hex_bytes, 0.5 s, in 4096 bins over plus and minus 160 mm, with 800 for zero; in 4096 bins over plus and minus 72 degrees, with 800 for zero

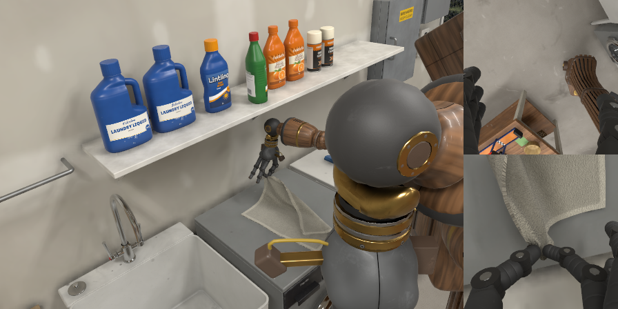R 74 991 1523, -14 99 -9, -80 -17 -58, 1, tips 0 -9 144, 23 78 145, 0 10 145, -23 84 143. L 93 368 248, 0 100 0, 10 0 99, 126, tips 0 76 145, 23 -74 147, 0 -74 147, -23 -74 147. Camera 1129, -5 50 87, 100 10 0

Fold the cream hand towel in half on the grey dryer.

8739678287CC80C7C4FFF800800800800800800800800800800800800800800800800800800000800800800800800800800800800800800800
